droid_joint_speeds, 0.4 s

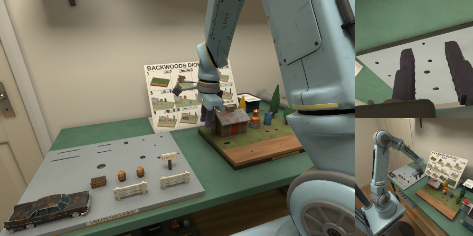R joints -16 21 -22 121 9 47 63, 470 9 131, 2 11 -99, -99 10 -1, 31. Torso joints 518. Base. Camera -37 245 370, 88 -26 -39, -29 -96 -3

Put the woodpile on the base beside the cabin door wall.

[-0.50, 0.01, 0.10, 0.06, 0.08, -0.16, 0.54, 0.57, 0.000, 0.000, 0.000, 0.000]
